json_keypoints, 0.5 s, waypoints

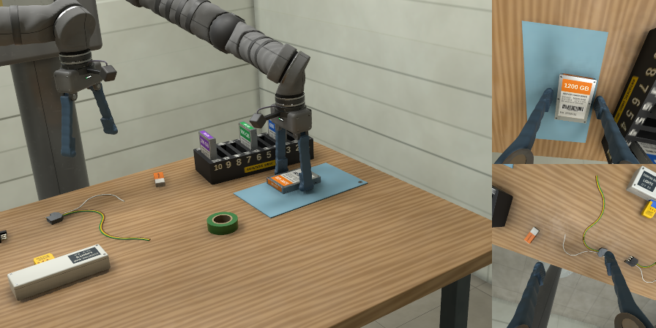R 492 0 151, 0 0 -100, 59 -81 0, 124. L 656 400 21, 0 0 -100, -100 -3 0, 88. Camera 1826 -274 629, -83 40 -39, 46 89 -7
{"right": {"points": [491.6, -0.1, 270.8, 449.5, 58.3, 150.8, 533.8, -58.4, 150.8]}, "left": {"points": [655.5, 399.5, 140.8, 601.8, 397.9, 20.7, 709.5, 401.2, 20.8]}}

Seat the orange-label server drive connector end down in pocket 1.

{"right": {"points": [491.6, 0.0, 270.9, 449.6, 58.4, 150.9, 533.8, -58.4, 150.9]}, "left": {"points": [656.8, 355.5, 141.7, 601.8, 385.9, 26.1, 709.6, 389.4, 26.1]}}
